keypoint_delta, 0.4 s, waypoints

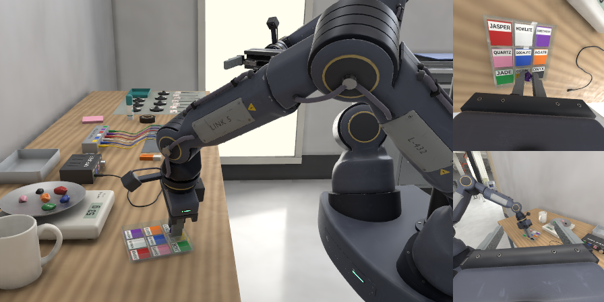R 57 139 1030, -52 7 -85, -86 1 52, 110. L -94 411 740, -12 93 35, -30 -37 88, 16. Camera 435, 0 32 95, 100 -1 0

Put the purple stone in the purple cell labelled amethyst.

R500500500500500500500500500 L502502495498496505495496514
